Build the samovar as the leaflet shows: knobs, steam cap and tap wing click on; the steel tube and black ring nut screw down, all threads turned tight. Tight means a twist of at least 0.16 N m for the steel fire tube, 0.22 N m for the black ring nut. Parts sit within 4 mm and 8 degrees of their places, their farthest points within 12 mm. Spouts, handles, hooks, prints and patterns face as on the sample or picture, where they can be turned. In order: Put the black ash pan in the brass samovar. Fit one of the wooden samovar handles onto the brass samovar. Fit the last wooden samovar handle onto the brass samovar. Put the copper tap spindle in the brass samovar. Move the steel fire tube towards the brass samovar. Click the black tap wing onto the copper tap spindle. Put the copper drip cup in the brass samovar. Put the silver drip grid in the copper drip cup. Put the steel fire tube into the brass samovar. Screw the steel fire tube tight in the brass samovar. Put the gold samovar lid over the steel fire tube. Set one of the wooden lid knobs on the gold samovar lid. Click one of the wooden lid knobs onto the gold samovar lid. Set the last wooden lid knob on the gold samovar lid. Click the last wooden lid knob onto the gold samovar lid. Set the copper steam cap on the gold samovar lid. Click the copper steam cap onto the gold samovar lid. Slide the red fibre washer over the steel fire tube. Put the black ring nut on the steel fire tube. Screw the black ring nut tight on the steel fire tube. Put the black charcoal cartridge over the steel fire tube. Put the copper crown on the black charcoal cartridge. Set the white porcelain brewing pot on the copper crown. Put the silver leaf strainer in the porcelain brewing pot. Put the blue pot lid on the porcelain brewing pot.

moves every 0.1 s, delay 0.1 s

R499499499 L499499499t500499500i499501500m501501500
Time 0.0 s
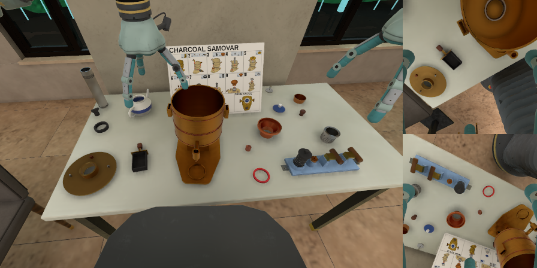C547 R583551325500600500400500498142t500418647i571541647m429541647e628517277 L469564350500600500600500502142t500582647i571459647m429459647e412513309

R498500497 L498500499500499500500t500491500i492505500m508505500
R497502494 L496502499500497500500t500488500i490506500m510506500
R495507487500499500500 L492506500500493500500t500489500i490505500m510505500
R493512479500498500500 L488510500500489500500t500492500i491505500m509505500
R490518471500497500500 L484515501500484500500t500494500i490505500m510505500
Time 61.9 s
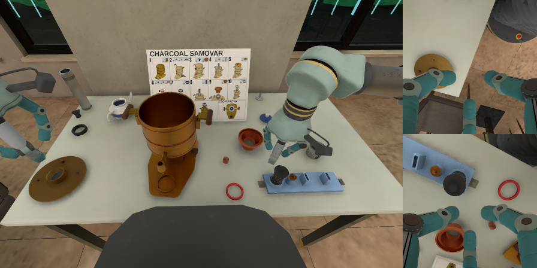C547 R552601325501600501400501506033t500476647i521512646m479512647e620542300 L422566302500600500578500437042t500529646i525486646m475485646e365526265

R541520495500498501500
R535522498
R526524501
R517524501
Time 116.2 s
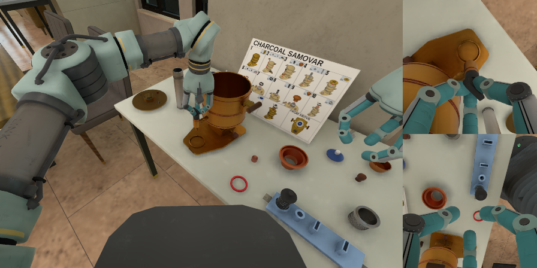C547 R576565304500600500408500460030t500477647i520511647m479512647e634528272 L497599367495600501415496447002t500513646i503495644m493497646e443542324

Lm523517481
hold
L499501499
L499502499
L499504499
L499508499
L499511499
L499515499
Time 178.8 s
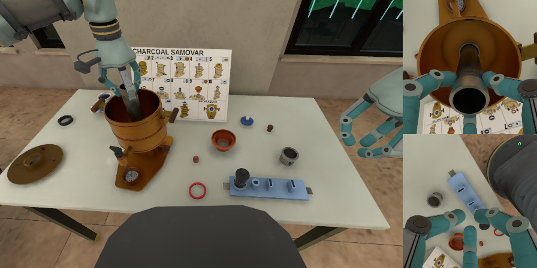C547 R576566304500600500408500461015t500484646i513507646m487508646e635528272 L447576360500600500400500506038t500526647i523486646m477487646e401528309

L500498498500565500500
L500498498500564500500t500489496i488508495m513508494e502496500
L499498498500564500500t500491496i490507496m512507495
L499498498500565500500
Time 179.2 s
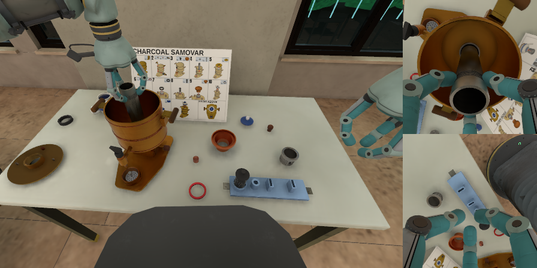C547 R576566304500600500408500461015t500484646i513507646m487508646e635528272 L448576360499600500436500577037t500526647i523486646m477487646e401525308

L499498499500565500500
L499497499500565500500t500489496i489508495m514507494
L499497499500564500500t500488496i488508495
L499497499500565500500
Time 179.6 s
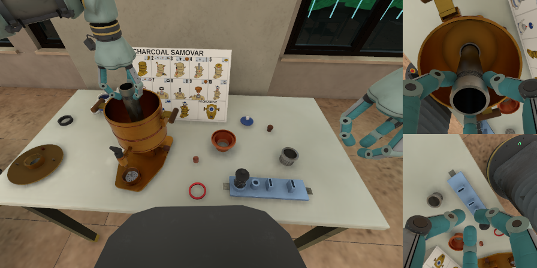C547 R576566304500600500408500461015t500484646i513507646m487508646e635528272 L447576360500600500511500599038t500527646i523486646m477487646e401523307

L499497499500565500500i487509494m515508493
L499497498500565500500t500487495m516509493
L499497498500564500500i486510493m517509492
L499497499500564500500
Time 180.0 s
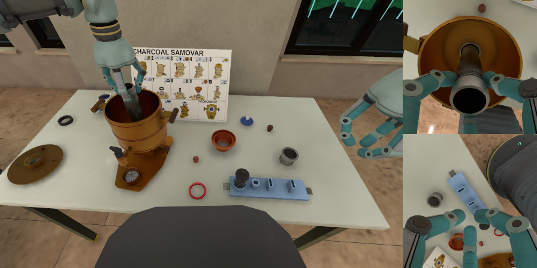C547 R576566304500600500408500461015t500484646i513507646m487508646e635528272 L447576360500600500580500560037t500526646i523486646m477487646e402520306

L499497499500565500500t500486495
L499497499500565500500t500490496i491507496m512506495
L499497499500565500500t500489496i489508495m513507495
L499497499500565500500i490507496
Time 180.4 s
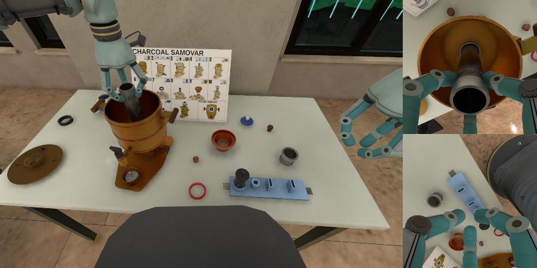C547 R576566304500600500408500461015t500484646i513507646m487508646e635528272 L448576360499600500599501483037t500526647i523487646m477487646e402518306

L499497499500565500500t500488496i488508495m514507494
L499497499500565500500t500490496i491507496m512506495
L499497499500564500500t500489496i489508495m513507494
L499497499500561500500t500487495i487509494m515508493
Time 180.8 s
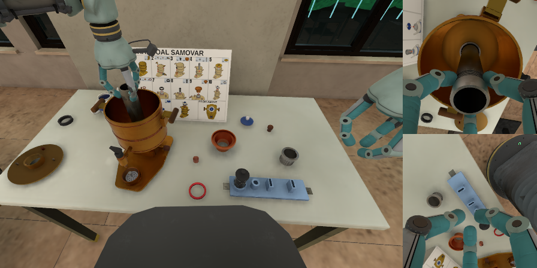C547 R576566304500600500408500461015t500484646i513507646m487508646e635528272 L447576360500600500555500417038t500527647i523487646m477487646e403517305

L499497499500542500500t500490496i490507496m511506495
L499497499500521500500t500489496m512506495
Lt500488495i488508494m514507494
Lt500490497i490506496m511506496
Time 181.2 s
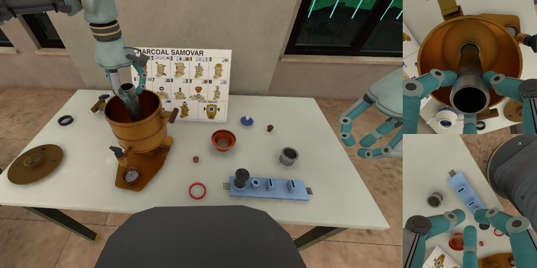C547 R576566304500600500408500461015t500484646i513507646m487508646e635528272 L447576360500600500502500400038t500527647i524487646m477487646e403516305

Lt500488496i488507495m512507495
L500497498500499500500t500491497i490506496m510506496
L500498498500493500500t500497499i497502499m504502499
L500499499500484500500t500501500i501500500m499500500
L500499499500466500500t500502500i502499500m498499500
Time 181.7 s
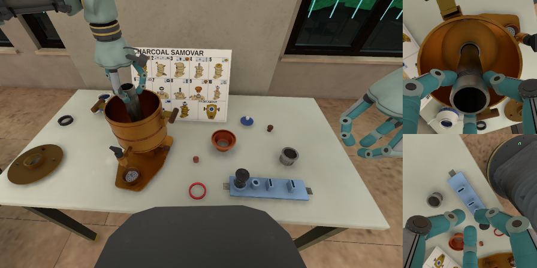C547 R576566304500600500408500461015t500484646i513507646m487508646e635528272 L447576360500600500503500400038t500527647i524487646m477487647e403516305

L500499498500449500500t500503500i503498500m497499500
L499499498500438500500t500504500i503497500m496498500
L499500498500434500500t500505499i504497500m495497499
L499499499501433500500
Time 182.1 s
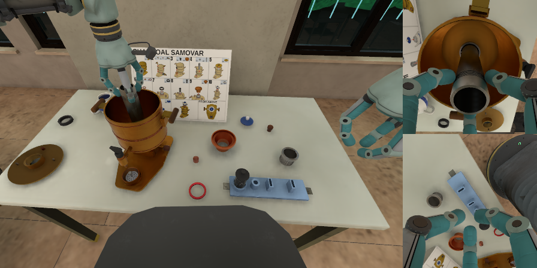C547 R576566304500600500408500461015t500484646i513507646m487508646e635528272 L448576360500600500555500416045t500531647i527485647m474485647e403517305

L499499499501433500500m498499500
L499499499501434500500
L499500499500434500500
L499499498500434499500
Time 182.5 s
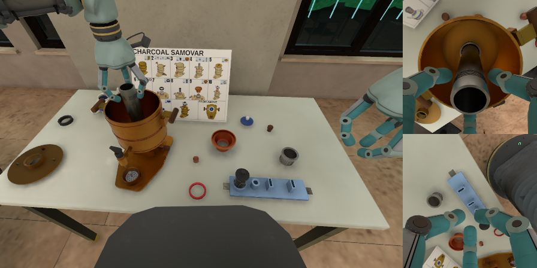C547 R576566304500600500408500461015t500484646i513507646m487508646e635528272 L447576360499600500599501485053t500535646i530483647m470483647e402518306

L499499498500433499500
L499499499501434500500e499511504
L500499499500434500500
L500499499500434500500
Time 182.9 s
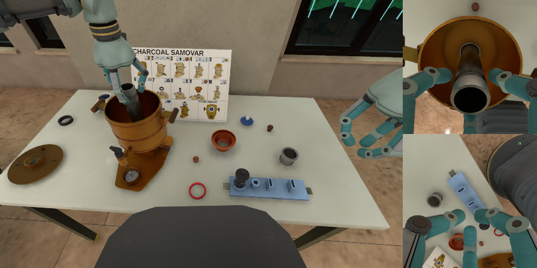C547 R576566304500600500408500461015t500484646i513507646m487508646e635528272 L447576360500600500578500563053t500535646i530483647m470483647e401520306

L500498499500433500500
L499499498500433500500
L499499499501434500500
L499499498501434500500
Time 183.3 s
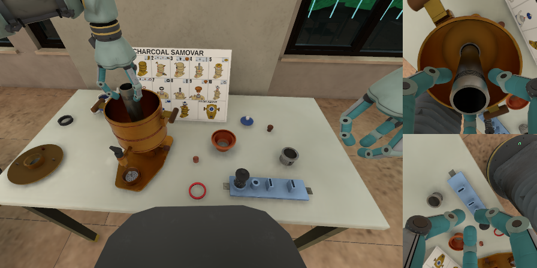C547 R576566304500600500408500461015t500484646i513507646m487508646e635528272 L448576360500600500516500599053t500535646i530483647m470483647e401523307

L500499499500434500500
L499499499500433500500
L499499499500433499500
L499499499500434500500
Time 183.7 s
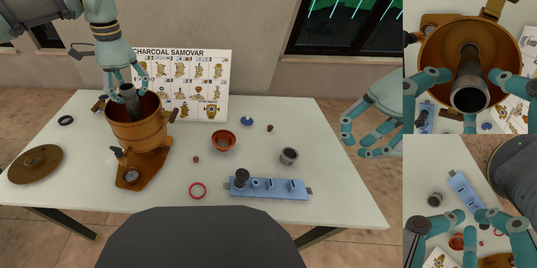C547 R576566304500600500408500461015t500484646i513507646m487508646e635528272 L448576360500600500430500571053t500535646i530483647m470483647e401526308

L500499499500434500500
L500499499500434500500
L500499499501433500500
L499499498501434500500
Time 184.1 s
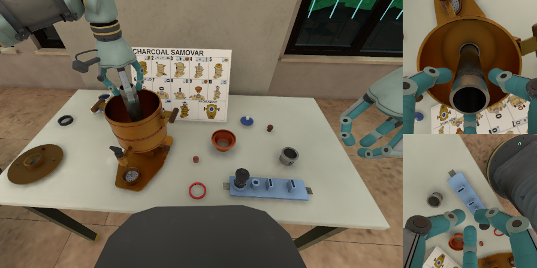C547 R576566304500600500408500461015t500484646i513507646m487508646e635528272 L448576360499600500400499506053t500535646i530483647m470483647e401529309

L499499498500436500500t500497500i496502500m504502500
L499499498500449499500t500496500
L499499499500465499500i496502500m505503500
L499499499500489500500t500496500i496502500m505503500
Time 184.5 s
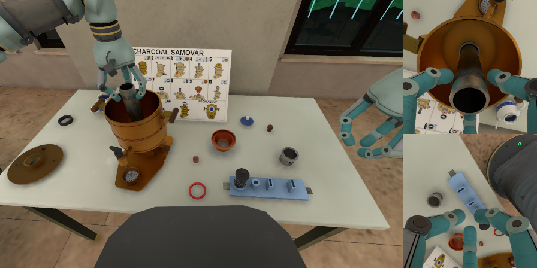C547 R576566304500600500408500461015t500484646i513507646m487508646e635528272 L447576360500600500433500426048t500532646i528485647m473484647e400532310

L499499499500511500500t500496500i496502500m505503500
L500498499500534500500t500496501i499500500m502501500
L500499499500551500500t500501500
L500499499500560500500t500496498i493505497m509503497
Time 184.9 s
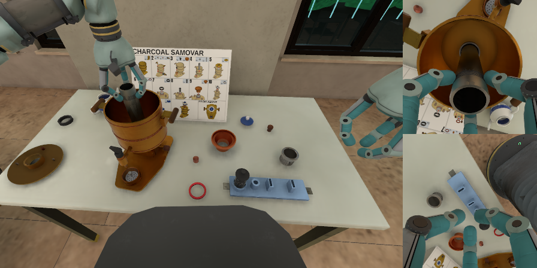C547 R576566304500600500408500461015t500484646i513507646m487508646e635528272 L447576360500600500435500424041t500529646i525485647m475487647e400532310

L500499498500563500500t500491496i486509494m515507494
L499498498500563500500t500487495i483510492m518510491
L499498498500563500500i484510493m517509492
L499498498500563500500t500489496
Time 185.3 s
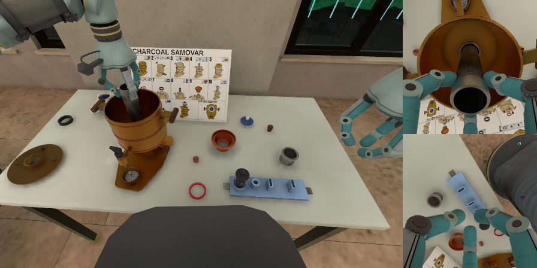C547 R576566304500600500408500461015t500484646i513507646m487508646e635528272 L448576360500600500400500498037t500527646i523486646m477488646e400529309

L499498498500563500500
L499498499500563500500
L499497499500563500500
L499497499500563500500
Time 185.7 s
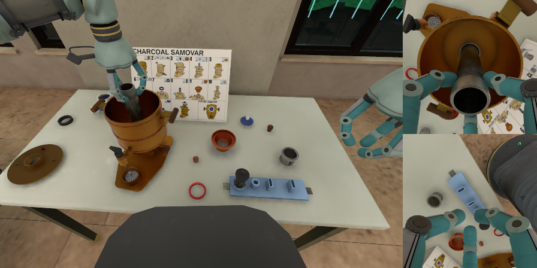C547 R576566304500600500408500461015t500484646i513507646m487508646e635528272 L448576360500600500428500570037t500527646i522486646m477488646e401525308

L499497499500563500500
L499497499500563500500
L499497499500563500500
L499497499500563500500
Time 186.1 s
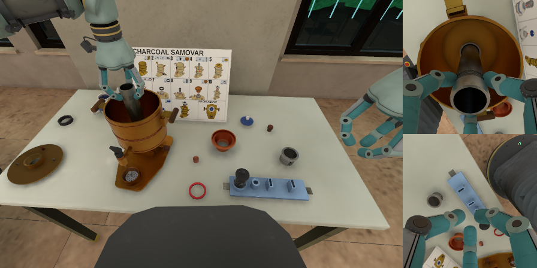C547 R576566304500600500408500461015t500484646i513507646m487508646e635528272 L448576360500600500499500600037t500527646i523486646m477488646e401522307

L499497499500563500500
L499497499500563500500
L499497499500563500500
L499497499500563500500
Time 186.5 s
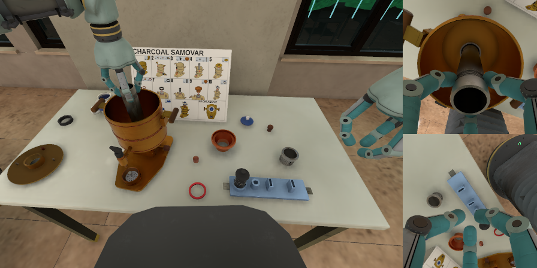C547 R576566304500600500408500461015t500484646i513507646m487508646e635528272 L447576360499600500570501571037t500527646i522486646m477488646e402520306

L500497499500563500500
L500497499500563500500i486510493m518507492
L500497499500563500500
L500497499500563500500
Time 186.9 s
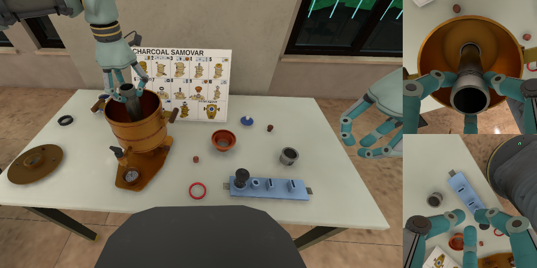C547 R576566304500600500408500461015t500484646i513507646m487508646e635528272 L448577360499600500600501500037t500527646i522486646m477488646e402518306

L500497499500563500500
L500497499500563500500
L500497499500563500500
L500497499500563500500
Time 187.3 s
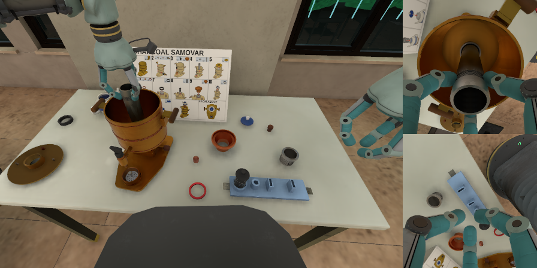C547 R576566304500600500408500461015t500484646i513507646m487508646e635528272 L448577360500600500570501429037t500527646i523486646m477488646e403517305

L500497498500560500500
L500497498500542500500
hold
hold
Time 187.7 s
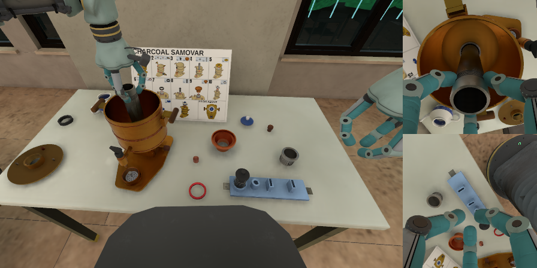C547 R576566304500600500408500461015t500484646i513507646m487508646e635528272 L448577360500600500506500400037t500527646i523486646m477488646e403516305

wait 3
L500496498
L500495498
hold
hold
L500496498500494500500t500494498i492505497m509504497
L500496498500485500500t500499500i499500500m501500500
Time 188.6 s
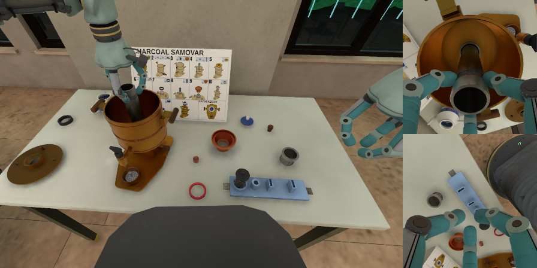C547 R576566304500600500408500461015t500484646i513507646m487508646e635528271 L448577360500600500502500400037t500527646i523486646m477488646e403516305

L500496498500467500500t500502500i501499500m499500500
L500497498500451500500t500503500i502499500m498499500
L500499498500440500500t500504499i503498499m497499499
L499501498500437500500t500504500i504497499m495498499
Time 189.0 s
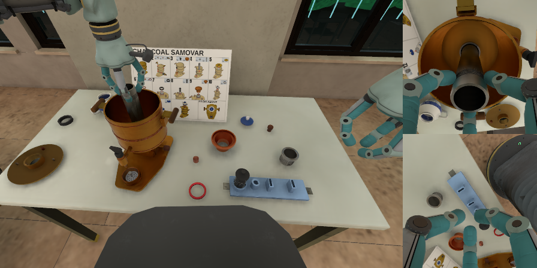C547 R576566304500600500408500461015t500484646i513507646m487508646e635528272 L448575360500600500536500407043t500529646i525485647m475485647e403516305

L499500499500436500500i504498500
L499499499500436500500t500502501
L499499499501436500500e500508504
L499499499501437500500
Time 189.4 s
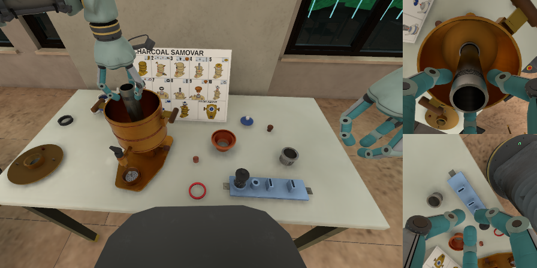C547 R576566304500600500408500461015t500484646i513507646m487508646e635528272 L448576360500600500592500460051t500533646i529483646m470483646e403517305

L499500499500437500500t500501500
L499499499500437500500
L500499499500436500500
L500499498501437500500
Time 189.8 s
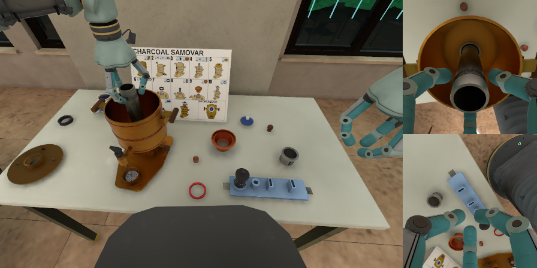C547 R576566304500600500408500461015t500484646i513507646m487508646e635528272 L448576360500600500596500529052t500534646i529483646m470483646e402519306

L499499498501437500500
L499499498501437500500
L499499499500436499500
L500499499500436499500
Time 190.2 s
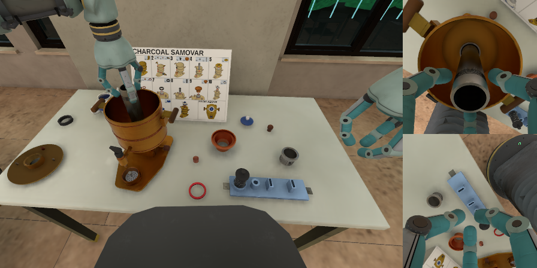C547 R576566304500600500408500461015t500484646i513507646m487508646e635528272 L448576360499600500538500593053t500535646i530483646m470483646e401521307

L499499499500436500500
L499498499500439500500t500496500i497502500m503502500
L499499499500451500500i496502500m504502500
L500499499500466500500t500496500i496502500m504502500
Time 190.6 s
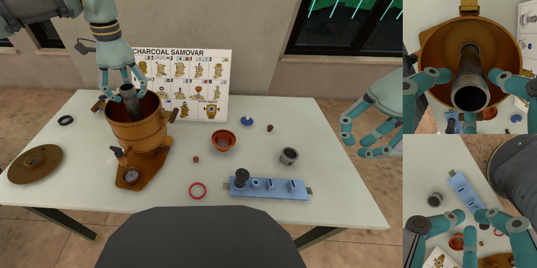C547 R576566304500600500408500461015t500484646i513507646m487508646e635528272 L448576360500600500469500595053t500535646i529483646m470483646e401523307

L500499499500490500500t500496500i496502500m504502500
L500499499500511500500t500496500i496502500m504502500
L499499498500535500500t500496500i496502500m504502500
L499499498500552500500t500501500i501500500m504502500
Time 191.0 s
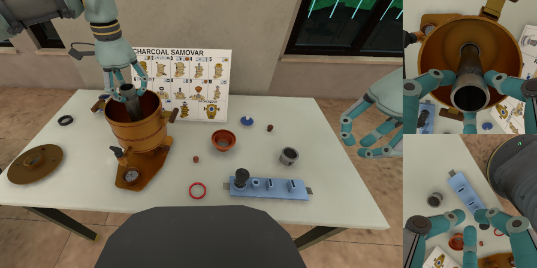C547 R576566304500600500408500461015t500484646i513507646m487508646e635528272 L448576360500600500441500580041t500529646i525486647m475486646e401524308

L500498498500562500500t500497499i496503498m505502498
L500499499500565500500t500490497i489508495m512506495
L499498499500565500500t500485494i482511492m517509492
L499498499500565500500t500484494i481512491m518510491
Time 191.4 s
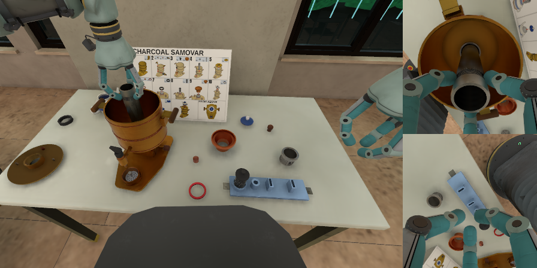C547 R576566304500600500408500461015t500484646i513507646m487508646e635528272 L448576360500600500507500600039t500528646i524486646m477487646e401522307

L499498499500565500500t500485494
L500498498500566500500
L500498498500566500500
L500498498500566500500
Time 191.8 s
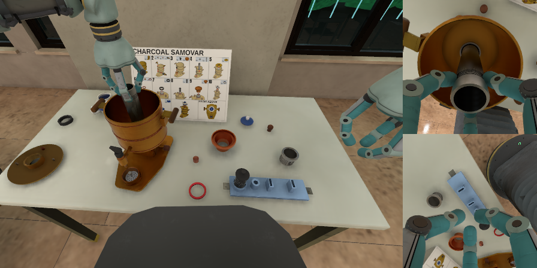C547 R576566304500600500408500461015t500484646i513507646m487508646e635528272 L448576360499600500570500571037t500527646i522486646m477488646e402520306

L500498499500565500500
L500498499500565500500
L500498498500565500500
L500498498500562500500
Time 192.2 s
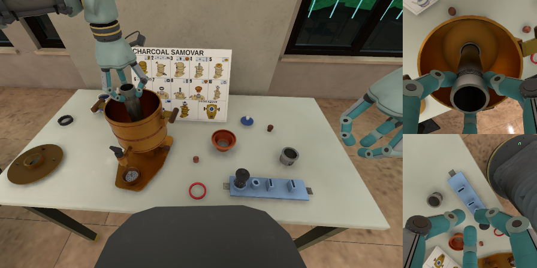C547 R576566304500600500408500461015t500484646i513507646m487508646e635528272 L448576360499600500599501486037t500527646i523486646m477487646e402518306

L500497498500543500500
L500497498500521500500i484514491m520507491
L499497498500506500500i486516491m521506491
hold
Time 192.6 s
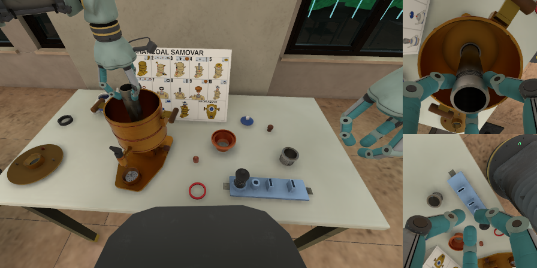C547 R576566304500600500408500461015t500484646i513507646m487508646e635528271 L448576360500600501576501435037t500527646i520484646m475489646e402517305

hold
L499497498500507500500
L499497498500515500500i486517491m522505491
L499497498500520500500
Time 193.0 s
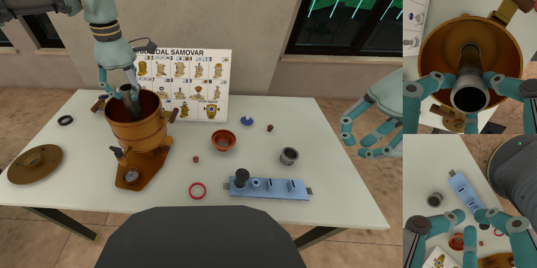C547 R576566304500600500408500461015t500484646i513507646m487508646e635528271 L448576360500600501574501433037t500527646i521485646m476489646e402517305

L500497498500520500500
L499497498500515500500i488519491m523503491
hold
Li488523491m523500492
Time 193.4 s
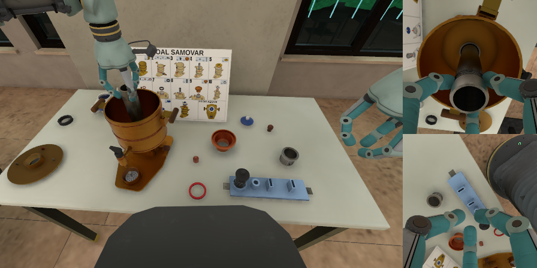C547 R576566304500600500408500461015t500484646i513507646m487508646e635528272 L448576360500600500557500418037t500526646i521482646m476491646e403516305

hold
Li489524491m523498492
Lt500489496i488517493m516502494
Lt500496499i496506499m506500499
Lt500501500i501500500m499500500
Lt500502500i502499500m499498500
Lt500503500i503499500m498498500
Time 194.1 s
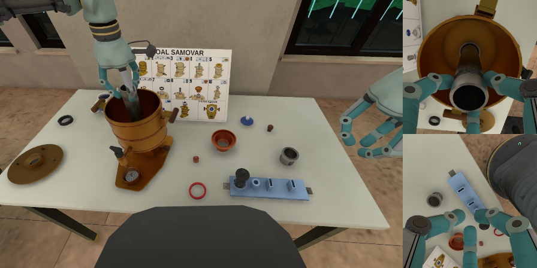C547 R576566304500600500408500461015t500484646i513507646m487508646e635528272 L448576360500600500556500417040t500528646i522480647m474492647e403516305

Lt500504500i504499500m498497500
Lt500505500i506500500m496494499
Li505502500m497493499
Li504502500m498495500
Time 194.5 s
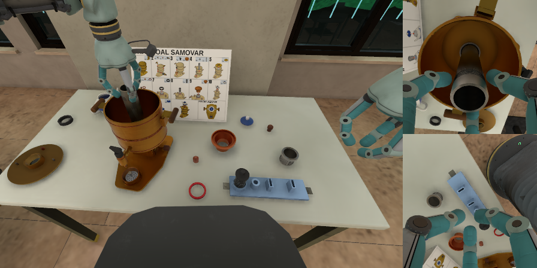C547 R576566304500600500408500461015t500484646i513507646m487508646e635528272 L448576360500600500555500417049t500533646i527480647m471487646e403516305

Li502502500
Lm500499501
L500496499
L500492499
L500486499
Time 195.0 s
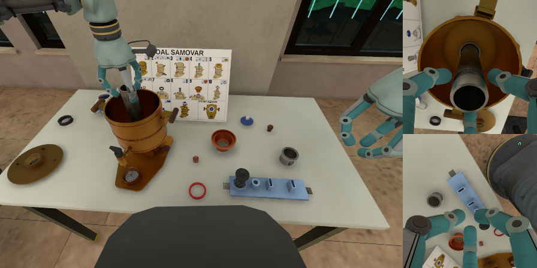C547 R576566304500600500408500461015t500484646i513507646m487508646e635528272 L448576360500600500555500417053t500534646i529482647m469483647e403516305

L499481498
L497477498
L494475498t500505500i504498500m497498500
L489479498t500511500i510495500m491494500
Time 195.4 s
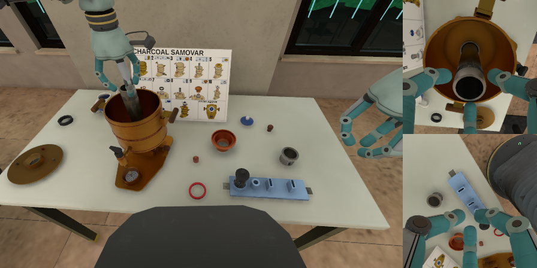C547 R576566304500600500408500461015t500484646i513507646m487508646e635528272 L448571360500600500555500417053t500534646i529482647m470483647e404513304

L483484498m492495500
L476492497500499500500i506497500
L471497497500498500500
L466503496500496500500
